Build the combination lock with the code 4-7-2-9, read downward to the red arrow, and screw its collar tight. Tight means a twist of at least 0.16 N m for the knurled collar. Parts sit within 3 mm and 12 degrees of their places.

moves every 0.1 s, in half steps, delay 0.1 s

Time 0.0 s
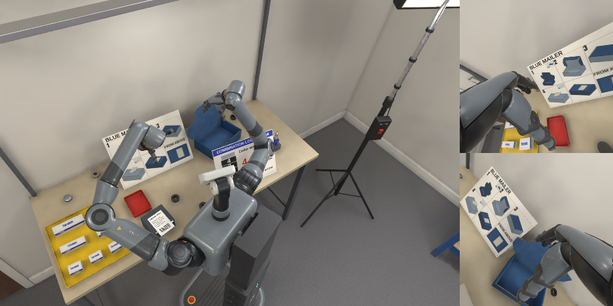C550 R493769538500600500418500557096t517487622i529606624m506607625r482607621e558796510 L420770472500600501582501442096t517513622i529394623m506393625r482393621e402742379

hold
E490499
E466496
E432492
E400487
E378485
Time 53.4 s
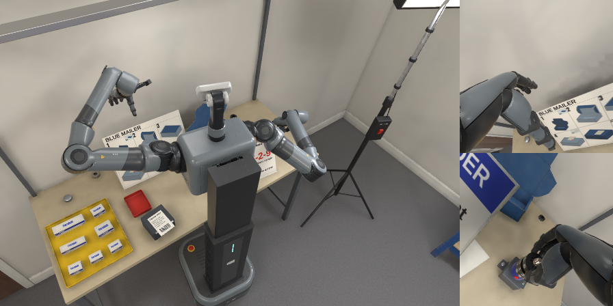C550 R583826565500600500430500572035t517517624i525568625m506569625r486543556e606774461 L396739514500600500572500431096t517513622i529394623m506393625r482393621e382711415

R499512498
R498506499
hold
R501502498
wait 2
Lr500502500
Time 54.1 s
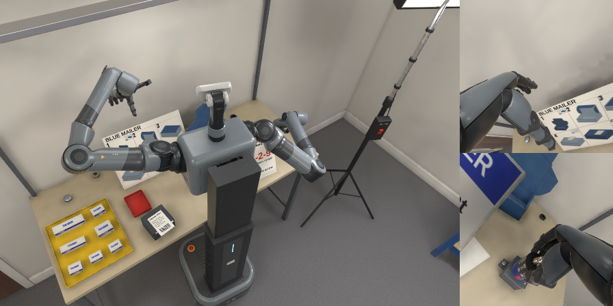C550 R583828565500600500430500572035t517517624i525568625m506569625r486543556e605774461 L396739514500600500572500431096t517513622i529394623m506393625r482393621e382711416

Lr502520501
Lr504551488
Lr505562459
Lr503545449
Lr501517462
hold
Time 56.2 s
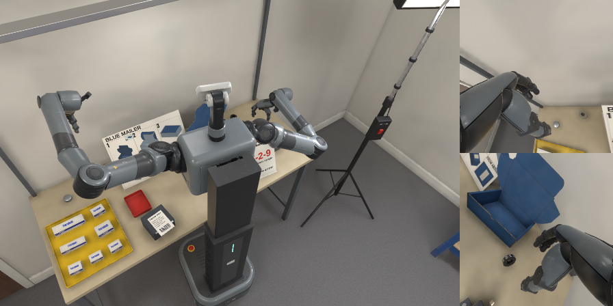C550 R556812588500600499409500542071t517502624i527590625m506590625r487540566e610769501 L337745480500600500594500465067t517495624i527411625m506411625r487460566e401708392

R471522610502472501500 L453612474499478502500t500501500e492502508
R476528614502472501500 L462618481499478502500e484502514
R472536608502472501500 L465620484499478502500e476504520
R456550589502472501500 L464620480499478502500
R439562570502472501500 L462620479500478500500
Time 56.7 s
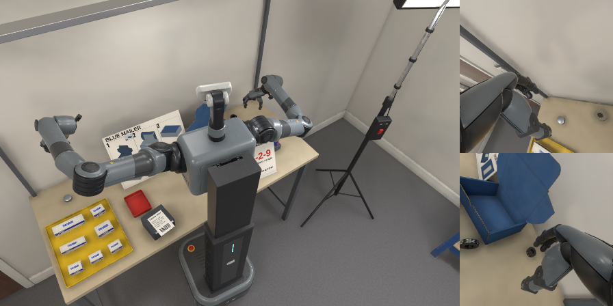C550 R547819616500600499401500517071t517503624i527590625m506590625r487540567e593771533 L325776473500600500599500485071t517497624i528410625m506410625r487460566e396708396

R425572545502472501500 L462618479500478500500
R418576525502472499500 L464618480499478502500
R421574513502474499500 L464620480499476502500
R433564508502478501500 L466618480501478502500
R448550506500486500500 L466618480501478502500
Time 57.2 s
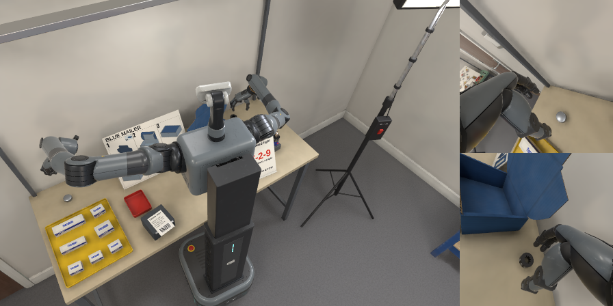C550 R528838625500600500400500492071t517503624i527590625m506590625r487540567e570776547 L315808467501600500600499506071t517497624i528410625m506410625r487460566e384715408

R463534504500492500500 L466616480499478502500
R481518503 L468608483499480502500
L471594486499482502500
L479572488500488500500
L486552492502492501500e486528535
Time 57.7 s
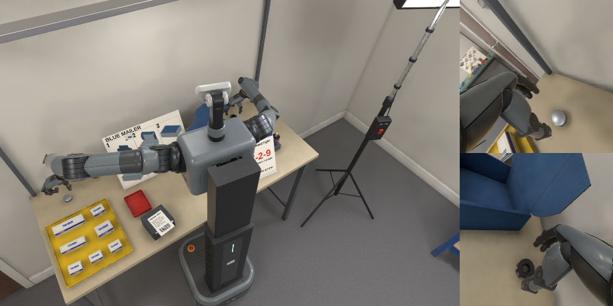C550 R521844626500600500401500487071t517503624i527590625m506590625r487540567e564777549 L307836462501600500597500523071t517497624i528410625m506410625r487460566e375729421

L493528496501496502500e492516521
hold
hold
hold
hold
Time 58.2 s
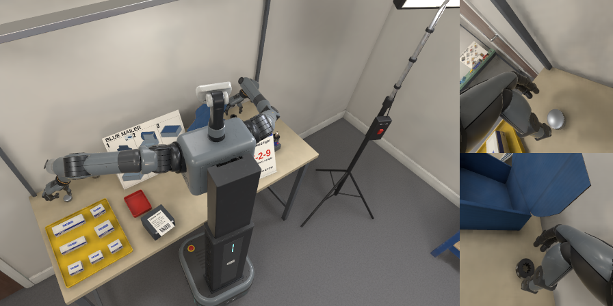C550 R521844626500600500401500487071t517503624i527590625m506590625r487540567e564777549 L305841461500600500597500526071t517497624i528410625m506410625r487460566e374730423

hold
R499514502t500505500i500496500m500495500
R501530504
R499538502t500505500i500496500m500495500
R499536502t500504500i500496500m500495500
R500528500t500504500i500496500m500495500
